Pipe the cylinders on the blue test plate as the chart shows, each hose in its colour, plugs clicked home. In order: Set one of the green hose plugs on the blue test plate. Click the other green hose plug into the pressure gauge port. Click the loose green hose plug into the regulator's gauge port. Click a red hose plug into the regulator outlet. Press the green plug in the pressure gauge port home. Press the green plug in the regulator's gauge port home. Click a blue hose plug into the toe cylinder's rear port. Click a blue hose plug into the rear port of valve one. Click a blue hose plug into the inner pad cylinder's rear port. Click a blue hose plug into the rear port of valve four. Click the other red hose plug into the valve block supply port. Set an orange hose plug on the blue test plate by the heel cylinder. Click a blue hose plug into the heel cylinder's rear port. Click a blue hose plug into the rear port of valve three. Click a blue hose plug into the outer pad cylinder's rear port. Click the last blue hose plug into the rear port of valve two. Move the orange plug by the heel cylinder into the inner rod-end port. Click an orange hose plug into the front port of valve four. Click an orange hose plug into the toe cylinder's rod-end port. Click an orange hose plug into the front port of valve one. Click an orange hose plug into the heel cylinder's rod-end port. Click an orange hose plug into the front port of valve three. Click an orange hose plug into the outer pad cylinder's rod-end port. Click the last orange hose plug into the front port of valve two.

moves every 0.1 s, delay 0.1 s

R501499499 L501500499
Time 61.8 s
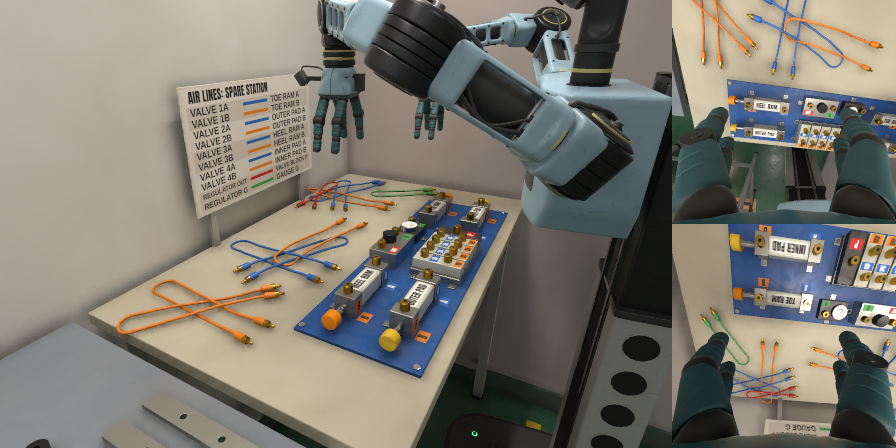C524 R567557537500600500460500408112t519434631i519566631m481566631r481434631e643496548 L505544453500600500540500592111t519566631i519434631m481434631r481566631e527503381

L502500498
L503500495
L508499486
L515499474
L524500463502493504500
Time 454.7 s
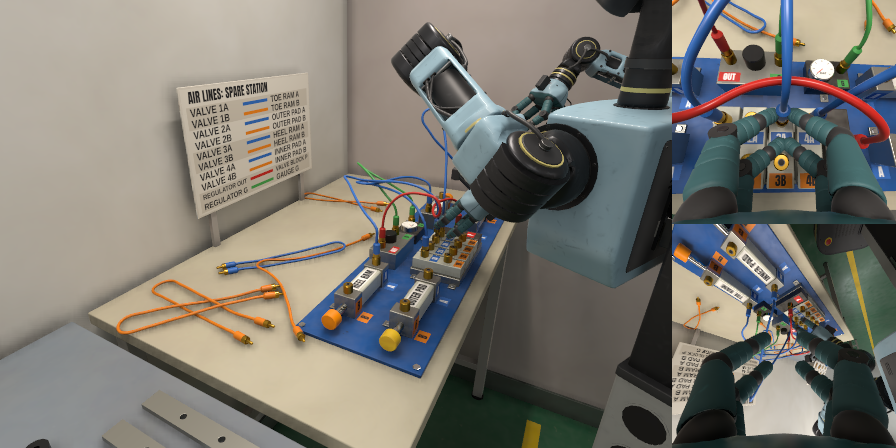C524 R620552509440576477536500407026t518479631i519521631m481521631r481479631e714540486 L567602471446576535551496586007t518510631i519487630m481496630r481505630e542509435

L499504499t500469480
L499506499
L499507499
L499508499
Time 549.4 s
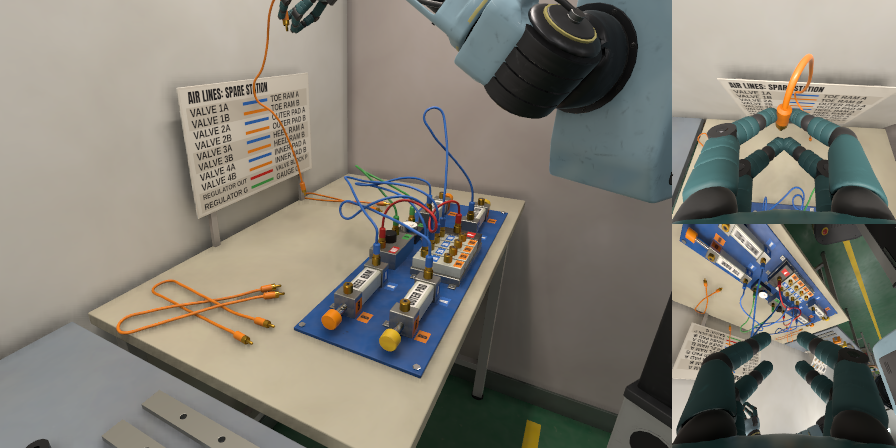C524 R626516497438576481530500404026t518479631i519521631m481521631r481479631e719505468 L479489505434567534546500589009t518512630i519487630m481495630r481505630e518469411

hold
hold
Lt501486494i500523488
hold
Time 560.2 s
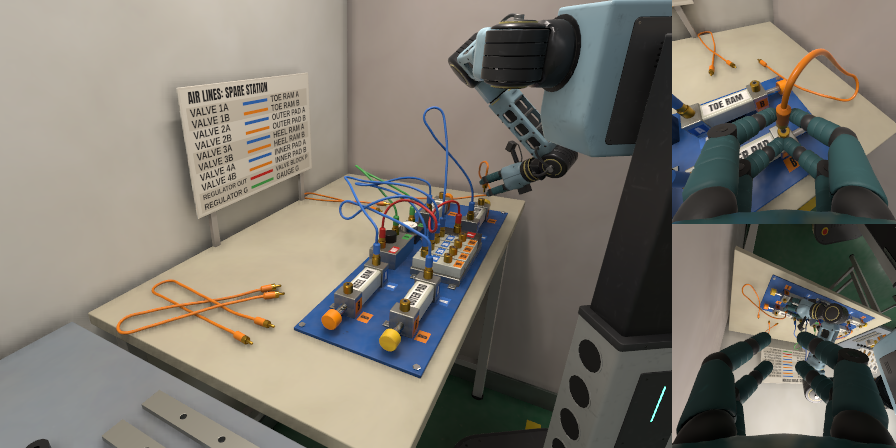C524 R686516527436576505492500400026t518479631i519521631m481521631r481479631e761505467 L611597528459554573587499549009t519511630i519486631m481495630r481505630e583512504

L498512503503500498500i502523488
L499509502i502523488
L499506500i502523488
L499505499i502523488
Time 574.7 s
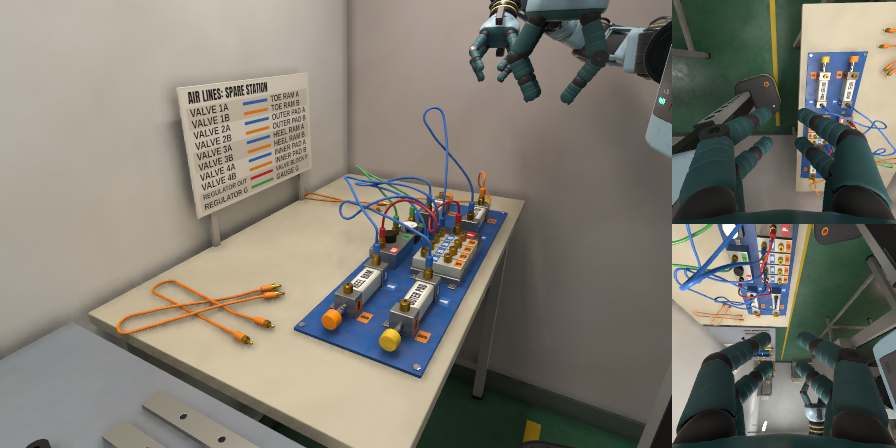C524 R589516492472576442590500456026t518479631i519521631m481521631r481479631e673505539 L571515385500600500415500553025t518521631i519479631m481479631r481521631e586485314

R497505515500503500500
R492511531499507501500
R488516547499512501500
R484522562498517502500
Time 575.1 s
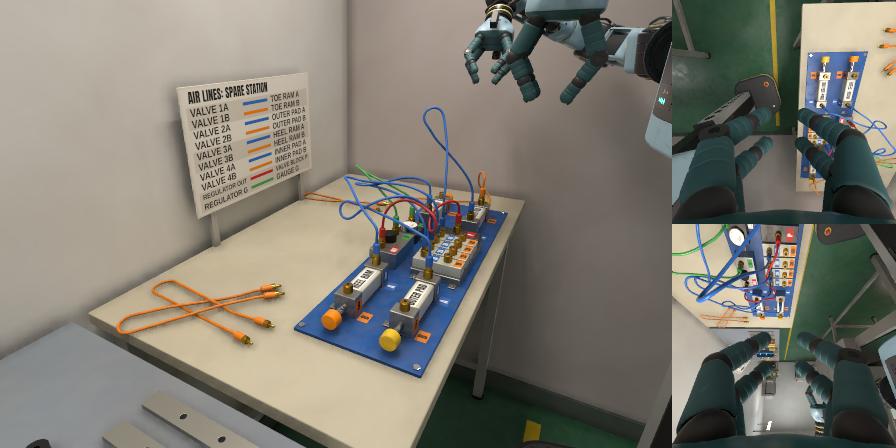C524 R587519498469576443588500452026t518479631i519521631m481521631r481479631e674505539 L571515385500600500415500553025t518521631i519479631m481479631r481521631e586485314

R481526572498521502500
R480528578498525502500
R479528579498527503500
R479528579498529503500
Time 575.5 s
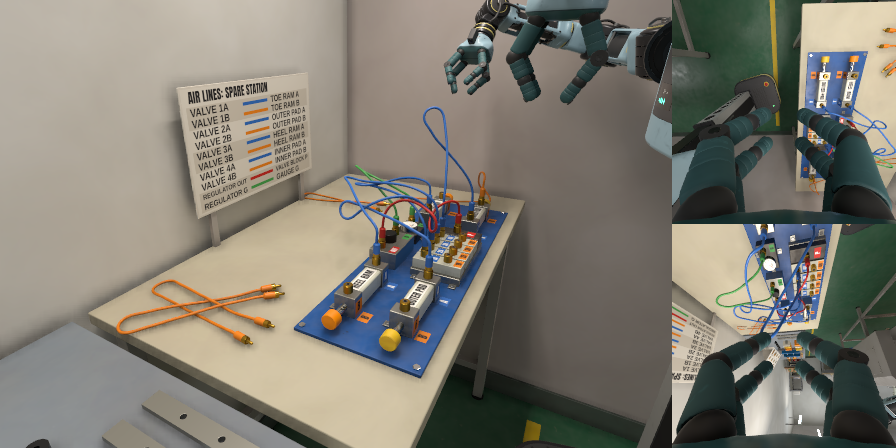C524 R580527522455573449574499433026t518479631i519521631m481521631r481479631e678505539 L571515385500600500415500553025t518521631i519479631m481479631r481521631e586485314

R479528579499530503500
R480528579499531504500
R480529577499531504500
R481534574499531504500
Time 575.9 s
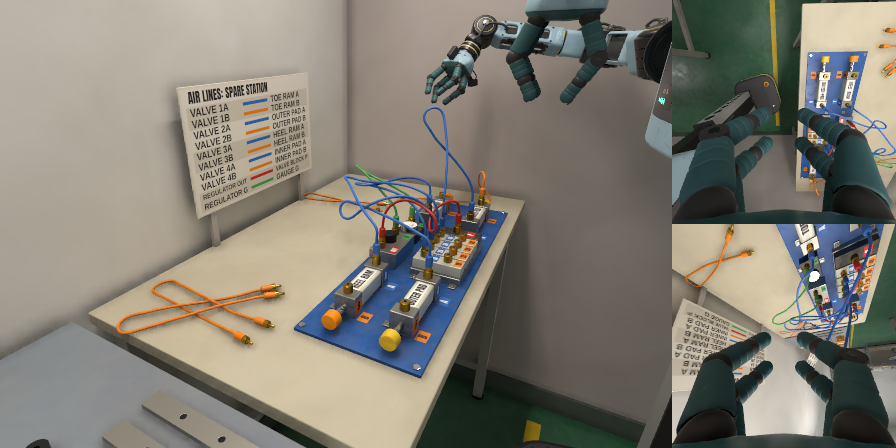C524 R573536548438570464549499413026t518479631i519521631m481521631r481479631e678507539 L571515385500600500415500553025t518521631i519479631m481479631r481521631e586485314

R482541570500532504500
R485553560501531505500
R489564548501531505500
R493574533501530505500
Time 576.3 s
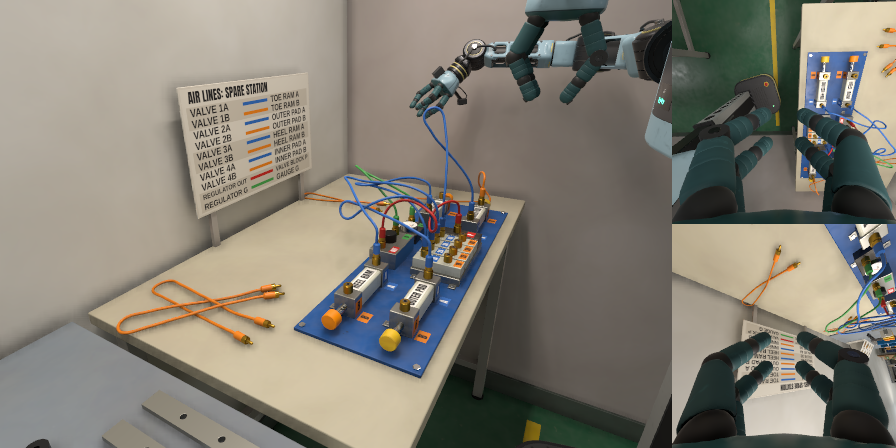C524 R566551571427567486517499402026t518479631i519521631m481521631r481479631e673510539 L571515385500600500415500553025t518521631i519479631m481479631r481521631e586485314

R497580520501529504500
R500585510501527504500
R501586504502525504500e483520498
R501581501501520503500
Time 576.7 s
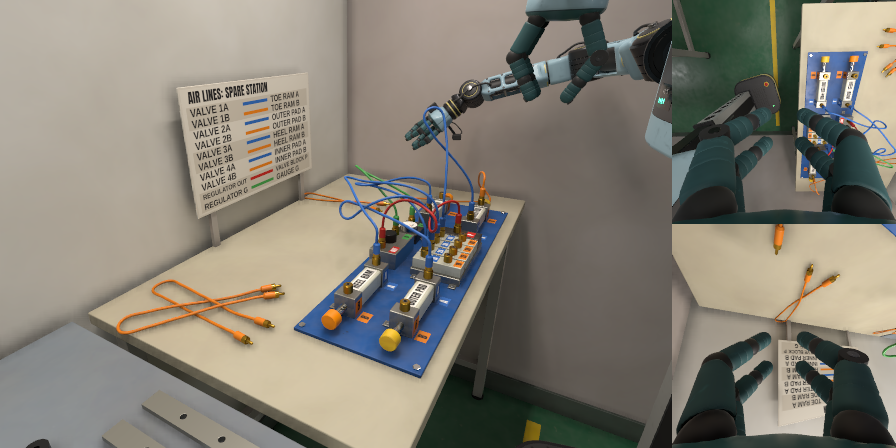C524 R565577580424564510486499401026t518479631i519521631m481521631r481479631e671515539 L571515385500600500415500553025t518521631i519479631m481479631r481521631e586485314

R501572500501515502500
R501556500501510501500
R501540500
R501522500
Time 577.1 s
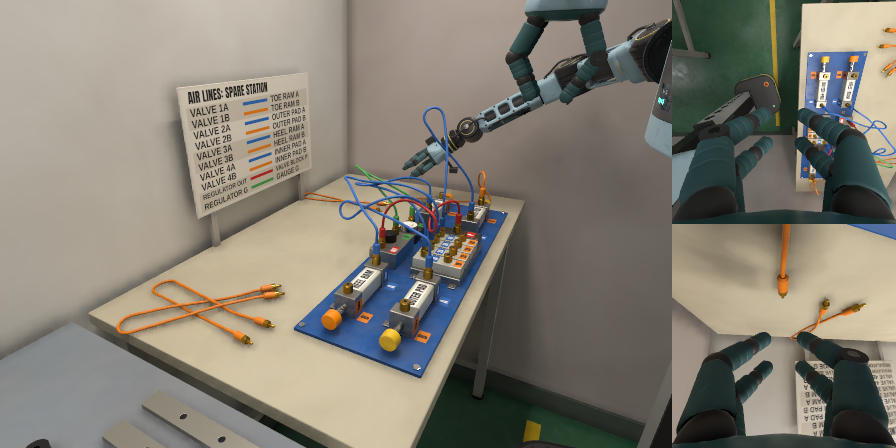C524 R564600580425562523470500405026t518479631i519521631m481521631r481479631e664523538 L571515385500600500415500553025t518521631i519479631m481479631r481521631e586485314

R502510500
hold
hold
hold
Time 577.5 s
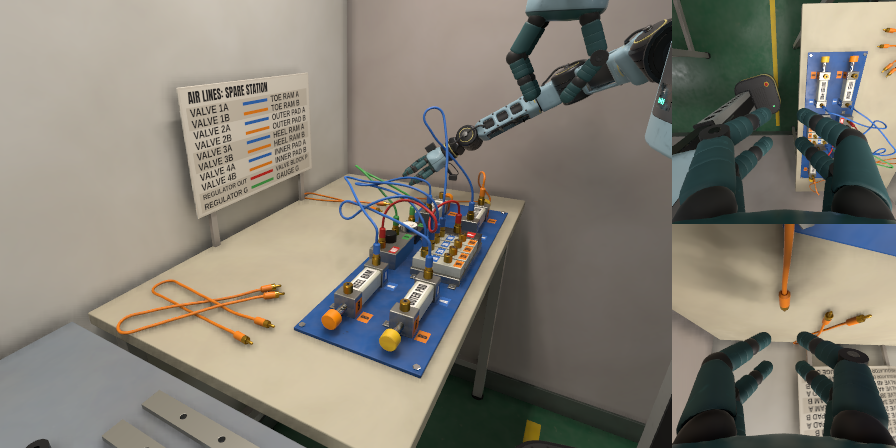C524 R565604580425562525469500405026t518479631i519521631m481521631r481479631e662527536 L571515385500600500415500553025t518521631i519479631m481479631r481521631e586485314

hold
R499502499t500503499i500496499m500497499r500505499
R498506499t500509497i500486495m500487496r500514495
R496512500t500504499i500494498m500495499r500506498
R494519501t500510497i500485495m500485495r500515495
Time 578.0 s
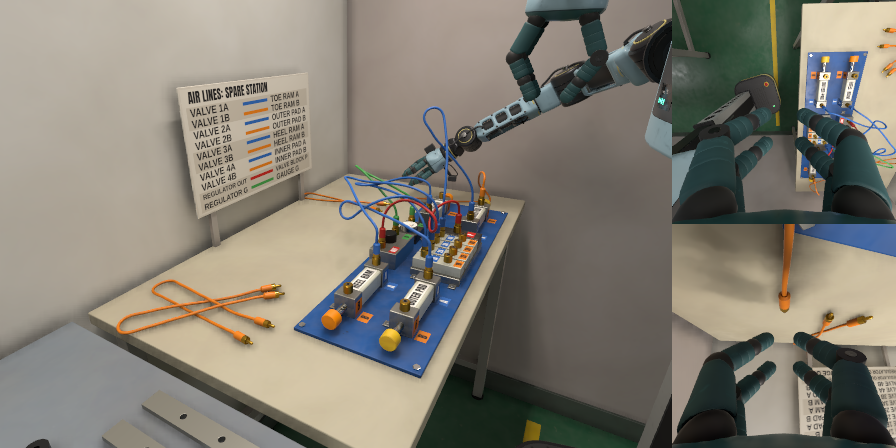C524 R564605581425562525469500405014t518484630i519515629m481515629r481486629e662528536 L571515385500600500415500553025t518521631i519479631m481479631r481521631e586485314

R493525502500500501500t500496501i500506502m500505502r500494502
R494528501t500496502
R497526500
R500521499i500505502
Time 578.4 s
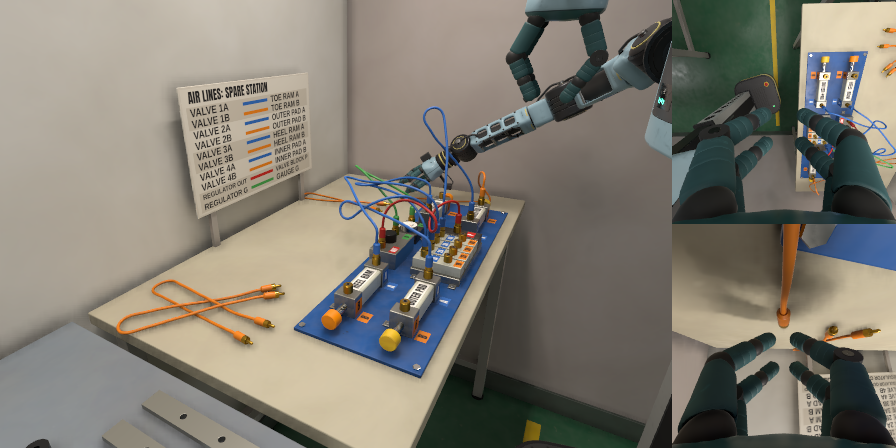C524 R561613581425561524469499405017t518483630i519516630m481515630r481485630e658538532 L571515385500600500415500553025t518521631i519479631m481479631r481521631e586485314

R502514499r500498501
R502508499
hold
hold
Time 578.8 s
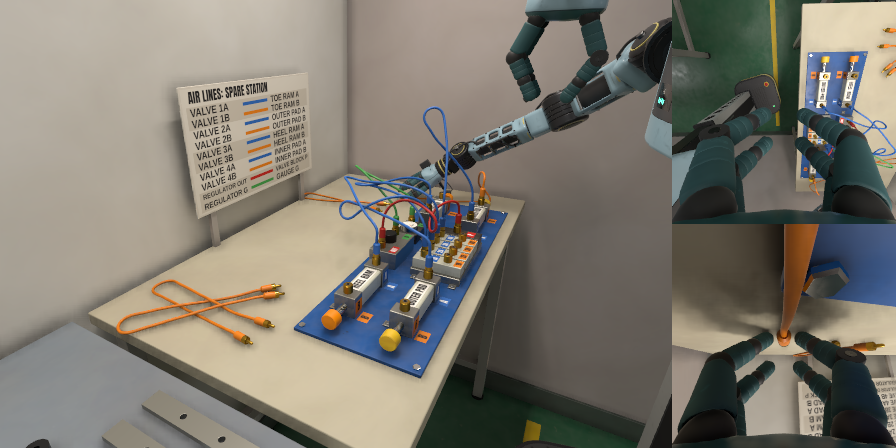C524 R561618581425561524469500405021t518482631i519519631m481518631r481482631e654544528 L571515385500600500415500553025t518521631i519479631m481479631r481521631e586485314

hold
hold
R501502499t501505500i500495500m500496500r500505500
R501504499
Rt500506500m500496500r500505500
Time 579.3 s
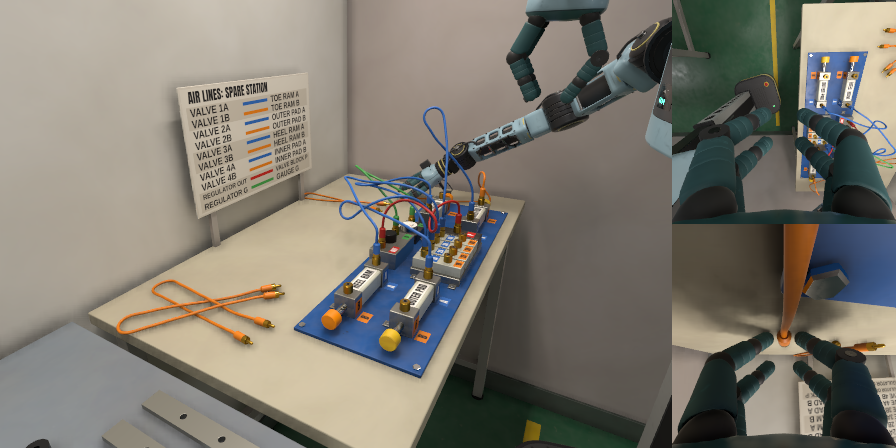C524 R561618581425561525469500405020t518482631i519519631m481518631r481482631e654544527 L571515385500600500415500553025t518521631i519479631m481479631r481521631e586485314

Rt500506500i500494500m500496500r500505500
Rt500506500i500494500m500496501r500505500
R501504500t500501500i500499500m500496501r500505500
Rm500495500r500505500
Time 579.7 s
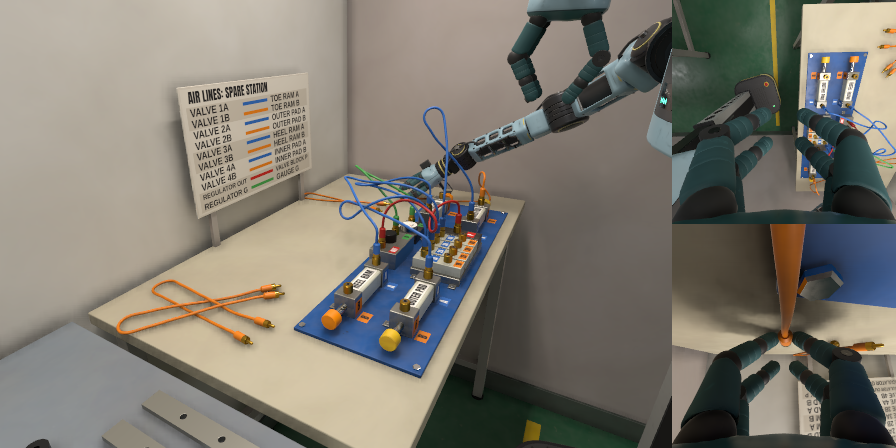C524 R561618581425561524469499405012t518488632i519516632m481513631r481488631e654545527 L571515384500600500415500553025t518521631i519479631m481479631r481521631e586485315

Rm500494500r500505500
Rm500494499r500505500
R501503500t501508497i500490496m500491496r500509496
R500498501t501520490i500471485m500474483r500526483
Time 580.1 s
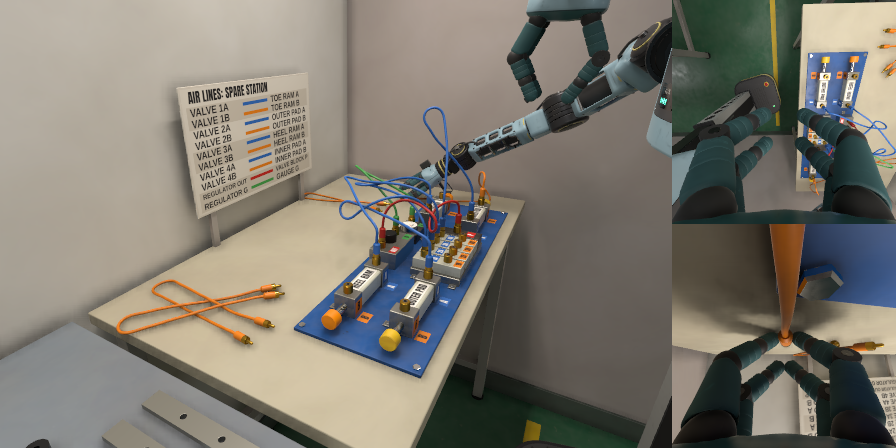C524 R561618581425561524469499405012t518488632i519516631m481508631r481493631e654545527 L571516385500600500415500553025t518521631i519479631m481479631r481521631e586485315

R501488500501498498500t501531480i500457469m500461467r500539466
R503463499500491494500t500532478i500454463m500459462r500540461
R507438496498483489500t500529481i500456467m500462466r500538466
R514422493497475481500i500456465m500461465r500538465
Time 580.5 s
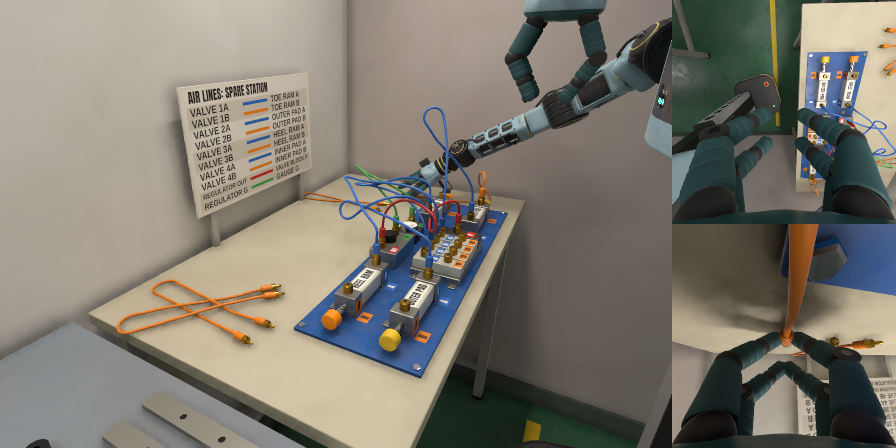C524 R561614581425562522472500404007t519491630i519514631m481505630r481496630e656540530 L571516386500600500415500553025t518521631i519479631m481479631r481521631e586485315

R519416491497468474500t500529480i500455463m500460463r500539463
R521416490500463470500
R521417490503459468500
R521418488507457469500
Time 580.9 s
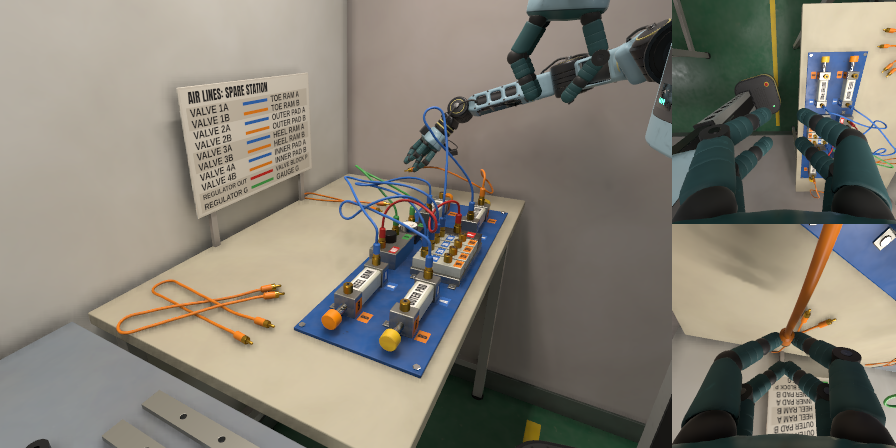C524 R565589578439579499504502400007t519491630i519514631m481505630r481496630e659523537 L571515385500600500415500553025t518521631i519479631m481479631r481521631e586485314

R521419486509455470500
R524419483512454474500
R528420480513452478500
R537425473512451485500
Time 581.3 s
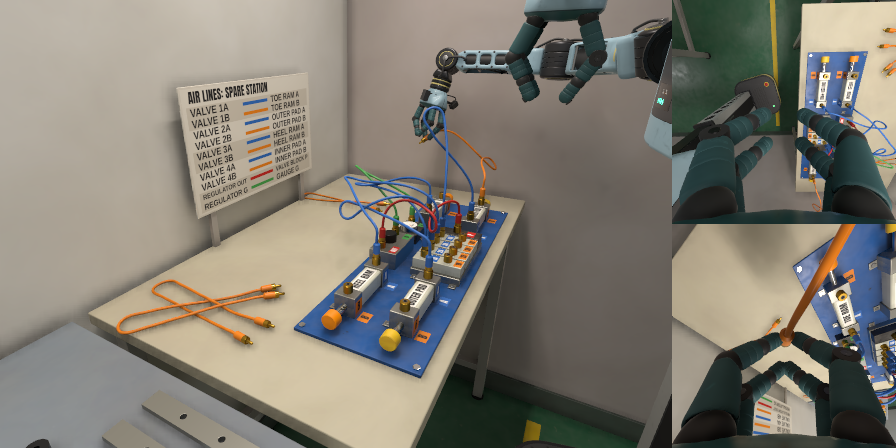C524 R572564574473595486551502414007t519492629i519514631m481505630r481496630e650513537 L571515385500600499415500553025t518521631i519479631m481479631r481521631e586485314

R546432465508449491500
R557447454504449496500
R565462445501449498500t500529481i500454462
R569478437500450498500
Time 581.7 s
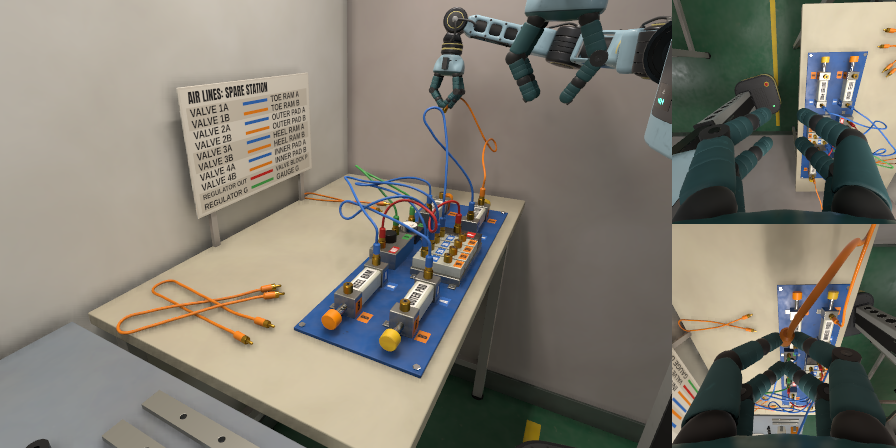C524 R586542564492599488589502455007t519492629i519515631m481505630r481496630e658506539 L571515385500600500415500553025t518521631i519479631m481479631r481521631e586485314

R567489430500450498500
R559496421500452498500
R548499413502455498500
R532501405506461500500
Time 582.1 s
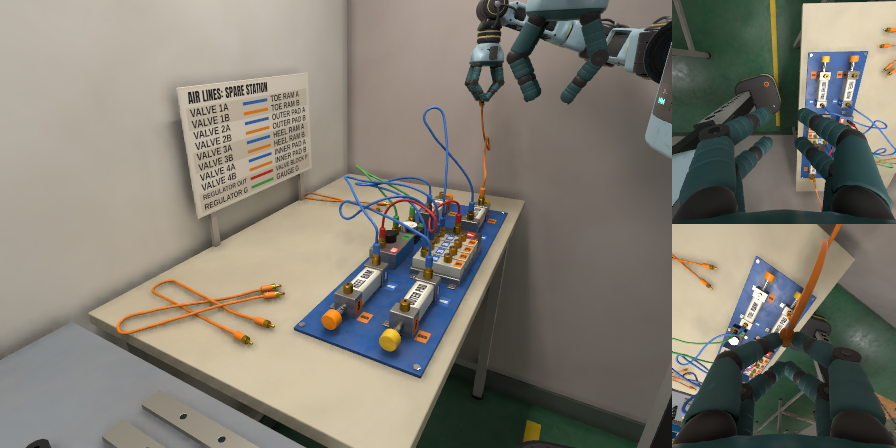C524 R607536542499599489600502509007t518492629i519514631m481505630r481496630e680505539 L571515385500600500415500553025t518521631i519479631m481479631r481521631e586485315

R516502400511468503500
R500503396515479506500
R488504394517489508500e424500508
R475505395518496510500e385495499
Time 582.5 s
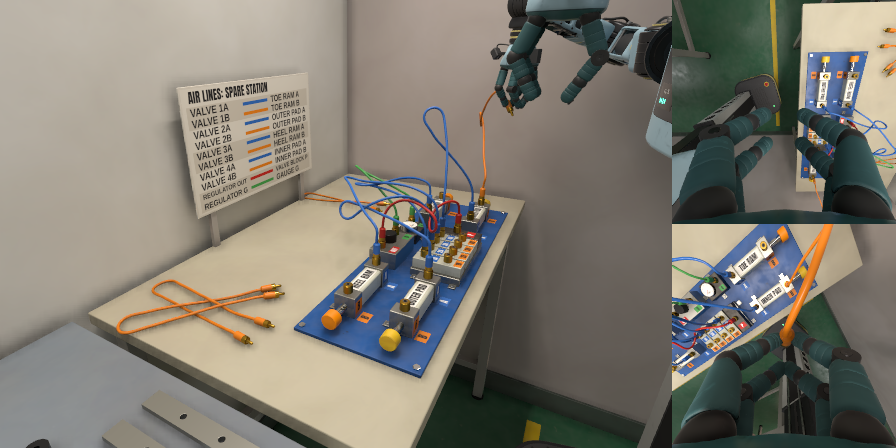C524 R614537511499600501589500546007t518492629i519514631m481505630r481496630e682504538 L571515385500600500415500553025t518521631i519479631m481479631r481521631e586485315

R465506398519499512500e363480478
R456512402520499513500e362459451
R453524410521499513500t500528482i501454461e378446426
R460549428522500513500e401462417
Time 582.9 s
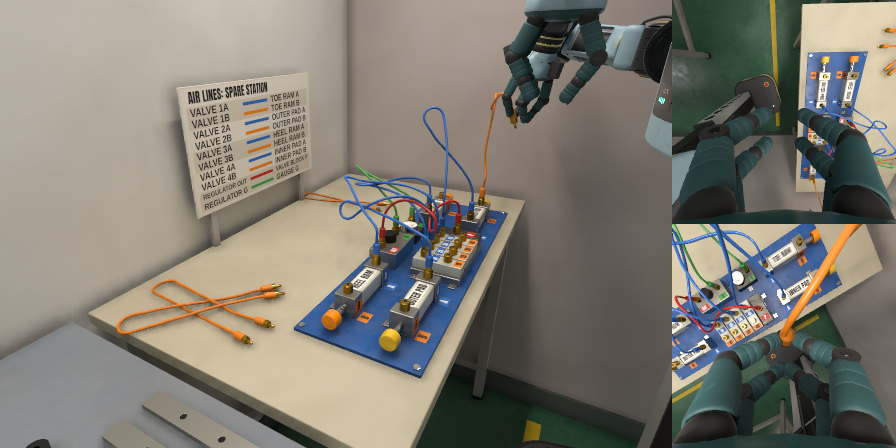C524 R603539479488597523587499549007t518492629i519515631m481505630r481496630e641499534 L571516386500600499415500553025t518521631i519479631m481479631r481521631e586485315

R470574448521500514500e422494419
R482594469518500513500e441525431
R490604487515499512500
R489604506510498509500
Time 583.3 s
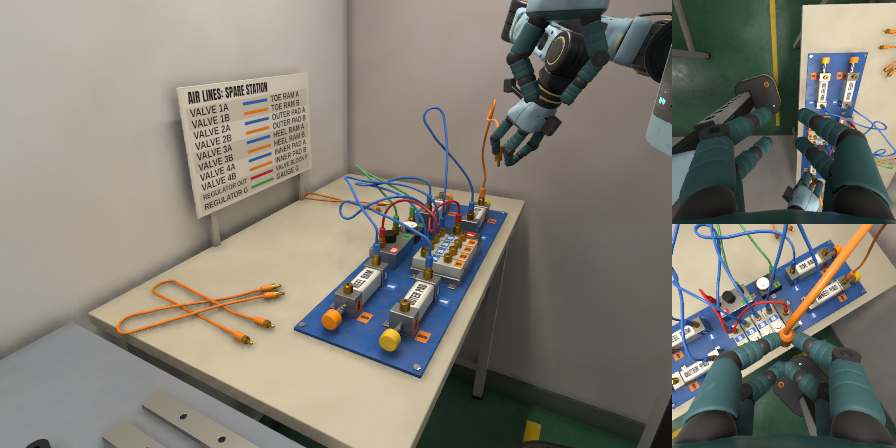C524 R590559459477585546588498548007t518492629i519514631m481505630r481496630e611493507 L571516384500600500415500553025t518521631i519479631m481479631r481521631e586485314

R485596522
R480569534
R479541540
R484518534
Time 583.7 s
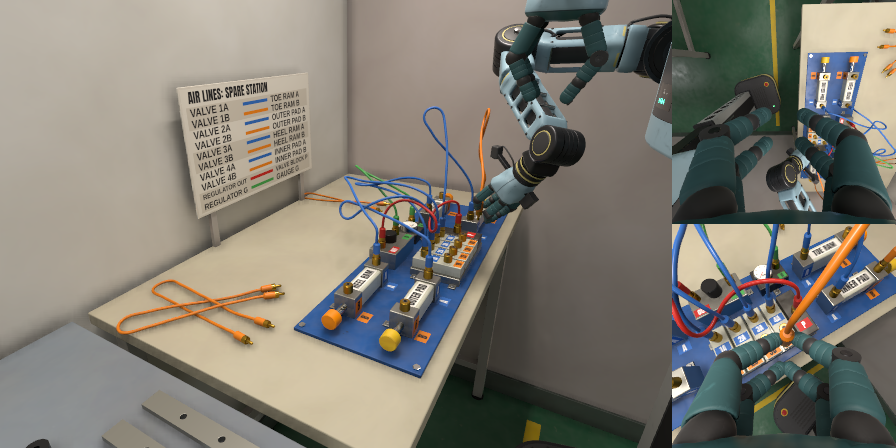C524 R585591463471579554587499549007t518492629i519514631m481505630r481496630e605508499 L571516385500600500415500553025t518521631i519479631m481479631r481521631e586485315

R490507523i501454460
hold
Rt500524486i501458468m500465470r500535470
Rt500518491i502464476m500471479r500529479
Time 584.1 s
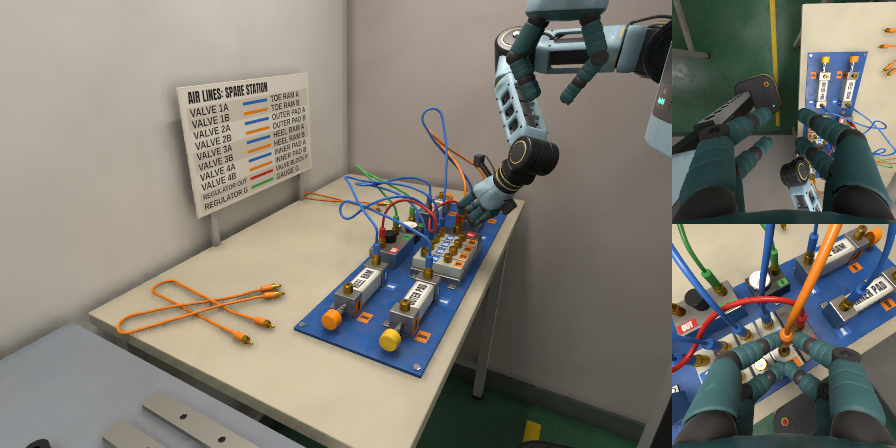C524 R580596472470579553587500549007t518492629i519514631m481505630r481496630e608508505 L571515385500600500415500553025t518521631i519479631m481479631r481521631e586485314

Rt500513495i502471484m500478486r500522486
Rt500512496i502473486m500480488r500520488
Rt500513495i502473486
Rt500514494i502474486
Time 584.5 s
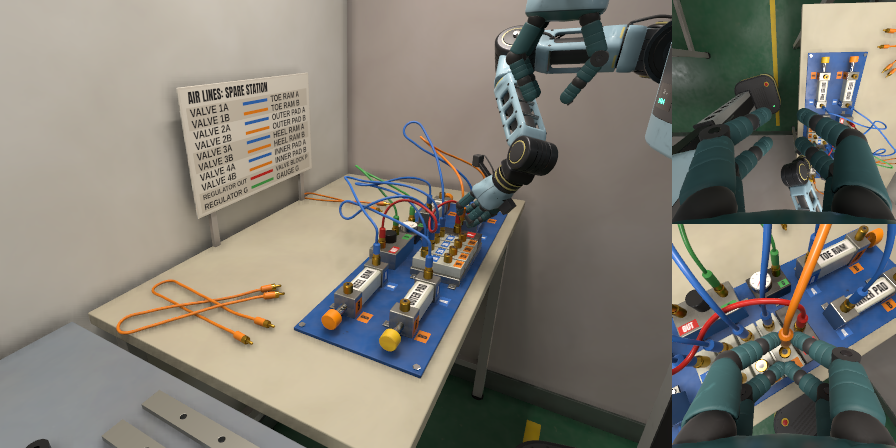C524 R580595472469579553587500549008t518490631i519514631m481506630r481496630e608508505 L571516385500600500415500553025t518521631i519479631m481479631r481521631e586485314

Ri502475486
R501499501i502475486
R501499502501500500500t500515493i502475487
Ri502475487
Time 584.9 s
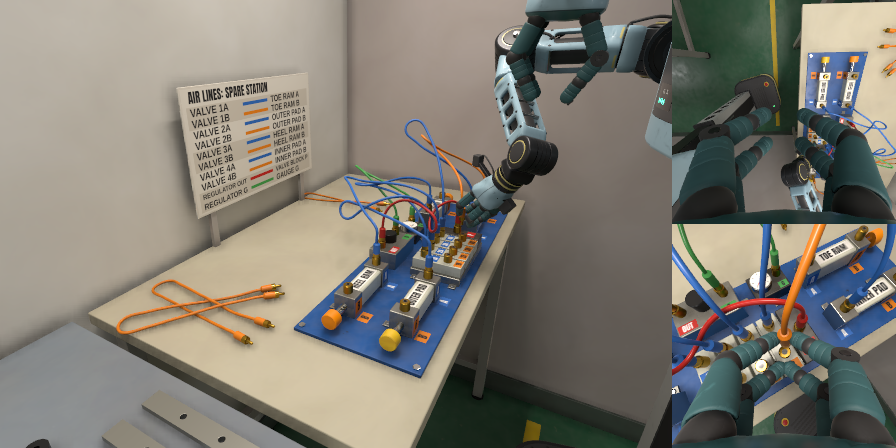C524 R580595473469579553587500549008t518489631i519513630m481506630r481496630e608508505 L571516385500600500415500553025t518521631i519479631m481479631r481521631e586485314

Ri502475487
Ri502475487
Ri502475487
Ri502475487
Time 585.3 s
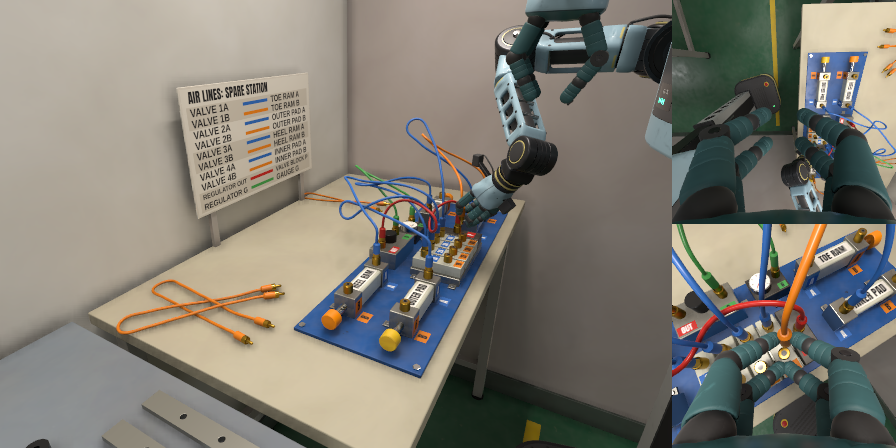C524 R580595473470579554587500549008t518489631i519513631m481506630r481496630e608508505 L571516385500600500415500553025t518521631i519479631m481479631r481521631e586485314

Ri502475487
Ri502475487
Ri502475487
Ri502475487
R502500500i502475487
R502502499500500501500i502475487
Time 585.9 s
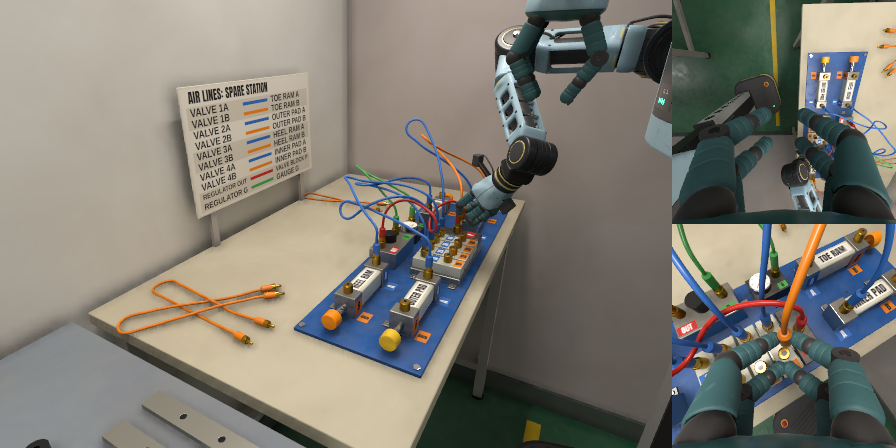C524 R580595473470579554587500549008t518489631i519513631m481506630r481496630e608508505 L571516385500600500415500553025t518521631i519479631m481479631r481521631e586485314

R503504497501500502500i502475487
R503508495502500505500i503475487
R504511494503500506500i503475487
R504511494503500506500i503475487
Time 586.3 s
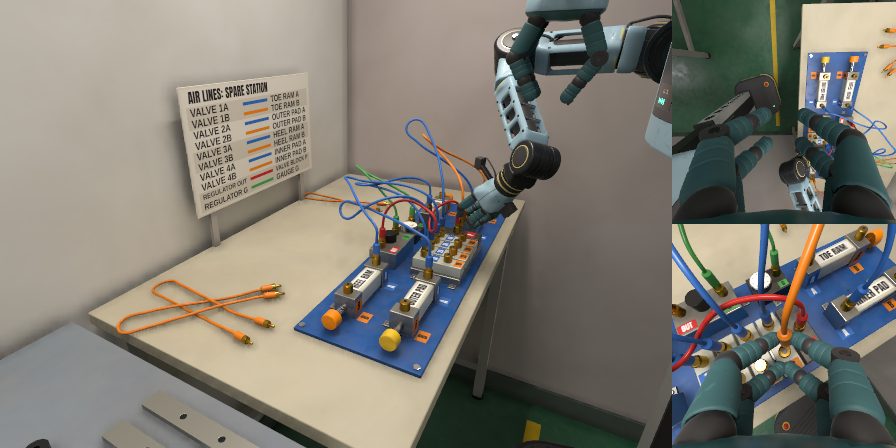C524 R580597472467577555587502549008t518489631i519513631m481506630r481496630e607509503 L571515385500600500415500553025t518521631i519479631m481479631r481521631e586485314

R504508495503500505500t500516493i503475487
R503506497i503475487
R502505498i503475487
R501504500i503475487
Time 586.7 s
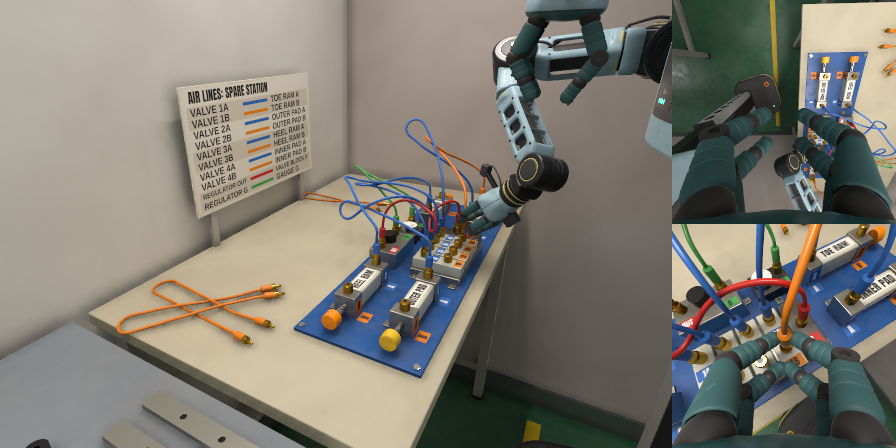C524 R581600470464574557587505549008t518489631i519513631m481506630r481496630e605513500 L571516385500600500415500553025t518521631i519479631m481479631r481521631e586485314

R501504500i503475487
R501504500i503475487
R502504500i503475487
Ri503475487
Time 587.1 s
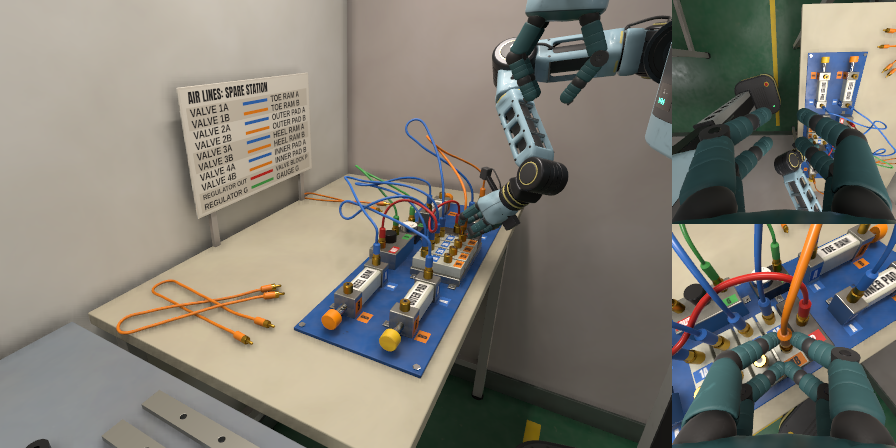C524 R581601470463573557587505549008t518489631i519513631m481506630r481496630e605514499 L571516385500600500415500553025t518521631i519479631m481479631r481521631e586485314

Rt500517492i503473485m500477486r500523486
R501501501t500521489i503469481m500473481r500527481
Rt500524487i502465477m500469477r500531477
Rt500526484i502462472m500465472r500534472
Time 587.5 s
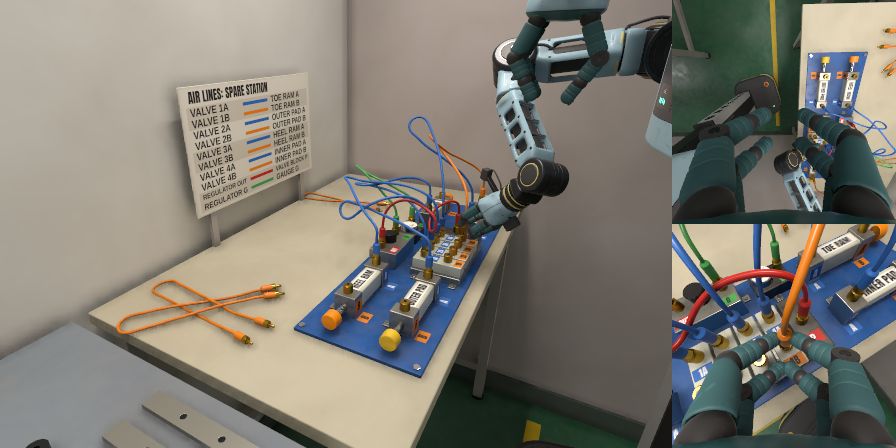C524 R581602470463573557587505550008t518490631i519513630m481506630r481496630e605515499 L571516385500600500415500553025t518521631i519479631m481479631r481521631e586485314

Rt500529482i502458467m500462468r500537467
Rt500531479i502456462m500460463r500540462
Ri502456462
R501501501i502456462
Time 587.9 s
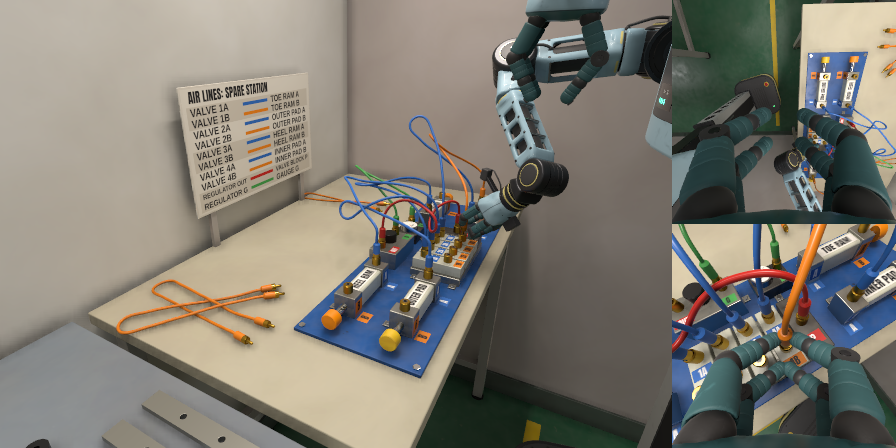C524 R581602470463573557587505549007t518490630i519513630m481505630r481496630e605515499 L571516385500600500415500553025t518521631i519479631m481479631r481521631e586485314

R501503501t500530480i502456462
R501504501i502456462
R501504500i502456462
R501504501i502456462
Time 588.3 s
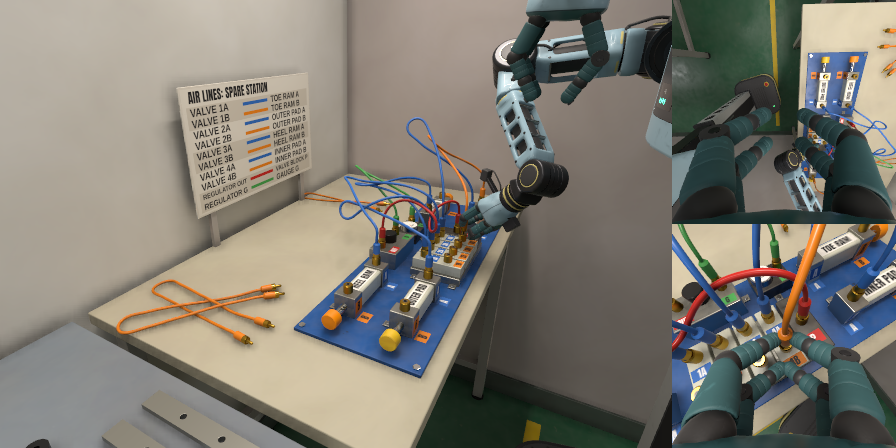C524 R581602470463573558587505549006t518490630i519513630m481505630r481496630e605515499 L571515385500600500415500553025t518521631i519479631m481479631r481521631e586485314

R501504501i502456462
Ri502456462
Ri502456462
Ri502456462
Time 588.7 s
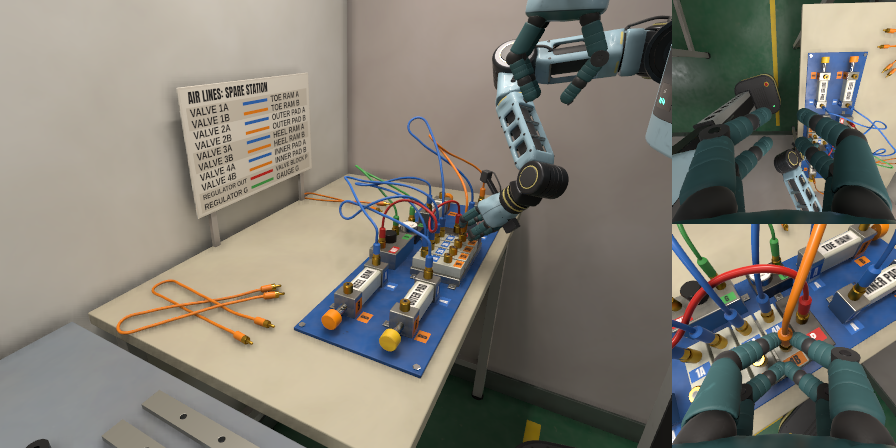C524 R581603470463573558587505550006t518490630i519513630m481505630r481496630e605515498 L571516385500600500415500553025t518521631i519479631m481479631r481521631e586485314

Ri502456462
Ri502456462
Ri502456462
Rt500516492i502473485m500476485r500524485
R500501501t500501500i500501500m500501500r500501500
Rt500498500i500502500m500502500r500498500
Rt500496500i500504500m500504500r500496500
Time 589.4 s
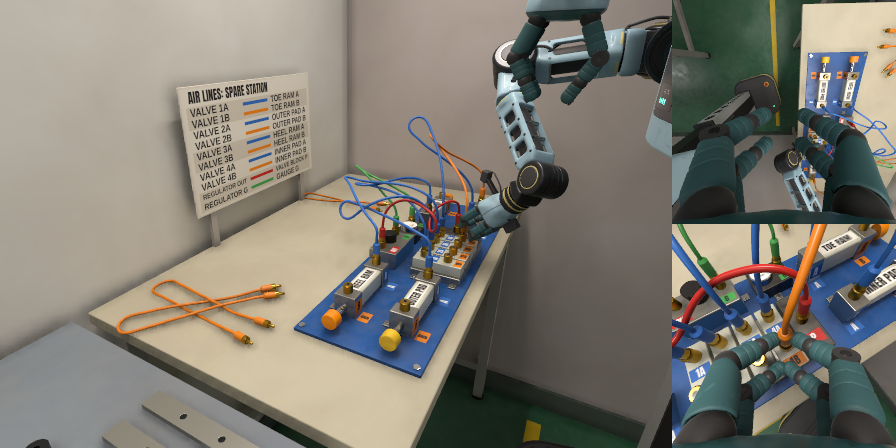C524 R581603470463573558587505550009t518489631i519515631m481507630r481495630e605515498 L571516385500600500415500553025t518521631i519479631m481479631r481521631e586485314

R501500501499500499500t500492500i500506500m500509500r500489500
R501498502499500498500t500492500i500507500m500509500r500489500
R501497503499500496500t500496500i500505500
R501497503499500495500i500499500m500505500r500495500
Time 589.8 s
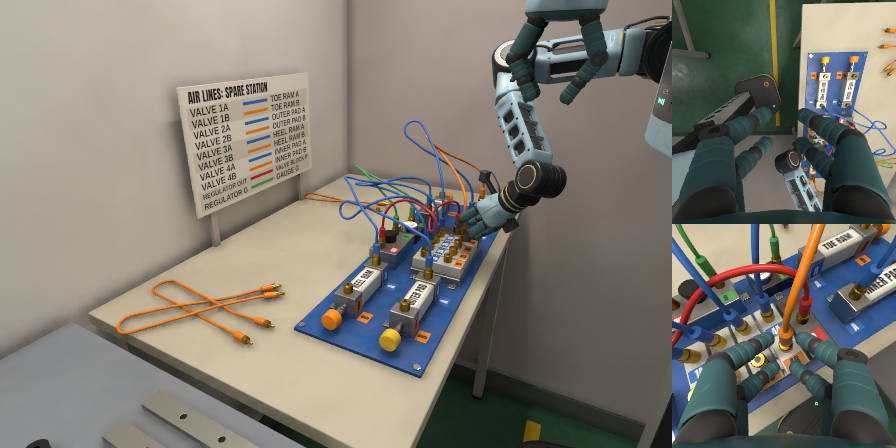C524 R581603470464574557587504550023t518482631i519521631m481515630r481486631e605515499 L571516385500600500415500553025t518521631i519479631m481479631r481521631e586485314

R501497503499500496500
R500498502499500497500
Rm500501501r500499501
hold
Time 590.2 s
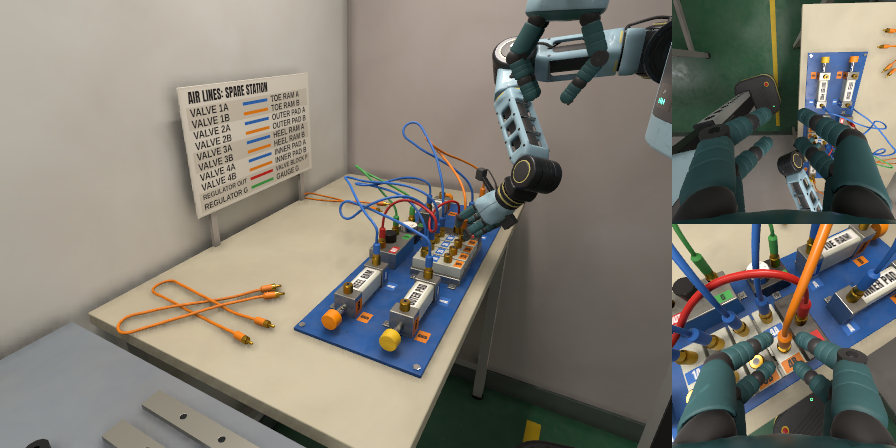C524 R581602471468576556587500550021t518482631i519519631m481518630r481482631e606514500 L571515385500600500415500553025t518521631i519479631m481479631r481521631e586485314

hold
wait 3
R502499501t500504501i500496501m500494500r500506500
R502499502
Rt500504500i500496500r500506499
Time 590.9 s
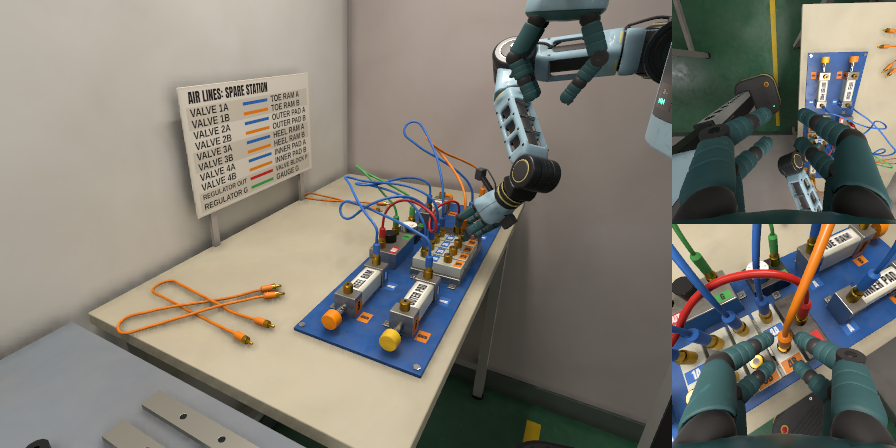C524 R581602471468577556587500550018t518483631i519518631m481517631r481484632e606514501 L571516385500600500415500553025t518521631i519479631m481479631r481521631e586485314

Rt500506500i500494500m500494500r500506500
Rt500506500i500494500m500494500r500506500
Rt500501500i500499500m500494500
Rm500494500r500506500
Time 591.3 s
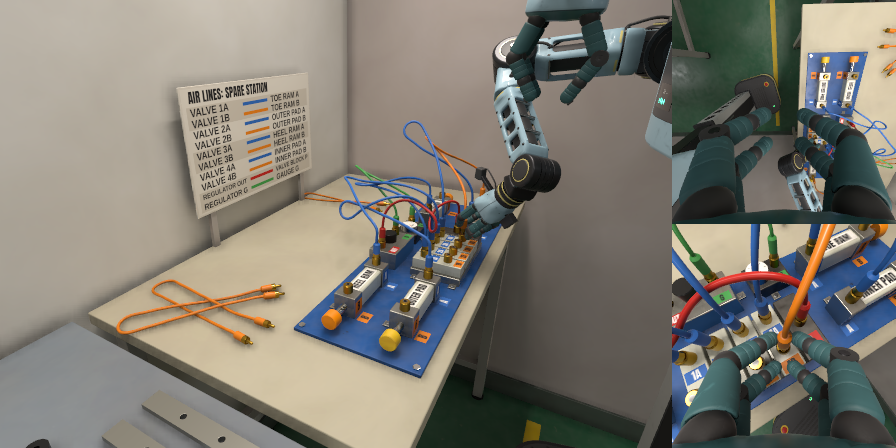C524 R581602472468577556587500550011t518487632i519515632m481510631r481490631e606513501 L571516385500600500415500553025t518521631i519479631m481479631r481521631e586485314

Rt500509496i500488495m500491496r500509496
Rt500522489i500469483m500474483r500526483
Rt500532480i500456467m500462467r500538467
Rt500534477i500453461m500459462r500541462
